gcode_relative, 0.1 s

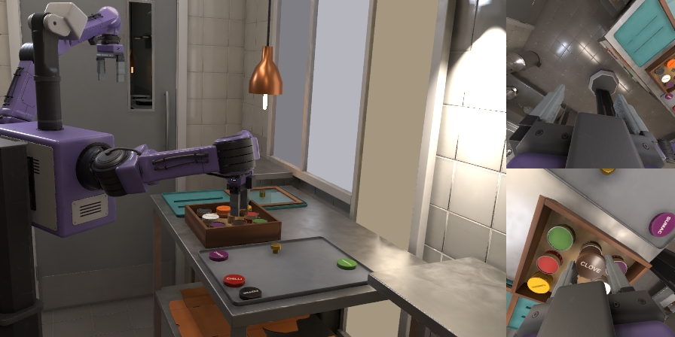R 493 -312 95, 0 0 -100, -99 -17 0, 54. L 499 309 472, 0 0 -100, 0 -100 0, 94. Base. Camera -670 -1158 561, 80 55 -22, 57 -82 4

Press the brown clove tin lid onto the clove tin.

T1 G91 G1 X0.0 Y0.0 Z0.0 A0.0 B0.0 C0.0 S44.8
